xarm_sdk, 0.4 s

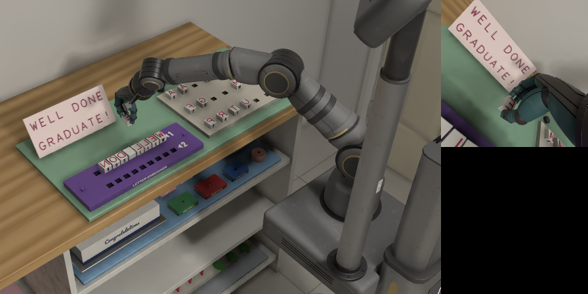R 613 266 82, 0 0 -100, 100 3 0, 24, tips 13 20 105, 18 57 105, 3 56 106. Base. Camera -519 987 1146, 55 -51 -66, -66 -75 3
arm.set_servo_cartesian([613.0, 265.5, 82.4, 180.0, 0.1, 91.7])
arm.set_gripper_position(254)
arm.move_thumb(13.3, 19.7, 104.5)
arm.move_index(18.1, 56.6, 105.3)
arm.move_middle(2.9, 56.1, 105.7)
base.move(0.0, 0.0, 0.0)

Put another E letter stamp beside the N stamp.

arm.set_servo_cartesian([563.6, 365.3, 82.0, 179.9, 0.1, 91.8])
arm.set_gripper_position(98)
arm.move_thumb(13.4, 27.3, 103.2)
arm.move_index(17.9, 52.0, 104.2)
arm.move_middle(3.1, 52.4, 104.5)
base.move(-0.1, -0.1, 0.0)
